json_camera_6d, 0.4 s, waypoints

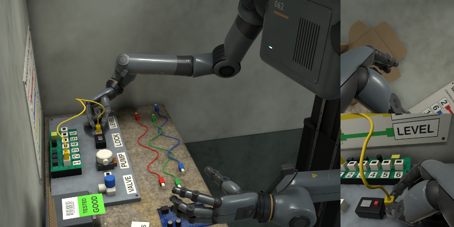R -241 40 1425, 9 97 -24, -99 7 -9, 0, tips 22 36 123, 25 59 125, 6 44 66, -13 40 59. L 51 149 905, -78 -39 50, 62 -33 71, 96, tips 17 13 122, 29 -106 123, 6 -107 125, -18 -107 121. Base. Camera 788, 2 -87 -49
{"right": {"position": [-0.241, 0.040, 1.425], "rotation": [0.069, -0.250, -0.966, -0.994, 0.068, -0.088], "gripper": 0.000, "thumb": [0.022, 0.036, 0.123], "index": [0.025, 0.059, 0.125], "middle": [0.006, 0.044, 0.066], "ring": [-0.013, 0.040, 0.059]}, "left": {"position": [0.051, 0.149, 0.905], "rotation": [0.109, -0.860, -0.498, 0.621, -0.333, 0.710], "gripper": 0.096, "thumb": [0.017, 0.013, 0.122], "index": [0.029, -0.106, 0.123], "middle": [0.006, -0.107, 0.125], "ring": [-0.018, -0.107, 0.121]}, "base": [0.000, 0.000, 0.000]}

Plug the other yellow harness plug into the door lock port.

{"right": {"position": [-0.238, 0.052, 1.430], "rotation": [0.061, -0.245, -0.968, -0.993, 0.081, -0.084], "gripper": 0.000, "thumb": [0.026, 0.065, 0.110], "index": [0.022, 0.030, 0.110], "middle": [0.006, 0.044, 0.067], "ring": [-0.013, 0.040, 0.060]}, "left": {"position": [0.050, 0.149, 0.906], "rotation": [0.107, -0.861, -0.498, 0.621, -0.333, 0.709], "gripper": 0.096, "thumb": [0.017, 0.013, 0.122], "index": [0.029, -0.106, 0.124], "middle": [0.006, -0.107, 0.125], "ring": [-0.018, -0.107, 0.121]}, "base": [0.000, 0.000, 0.000]}
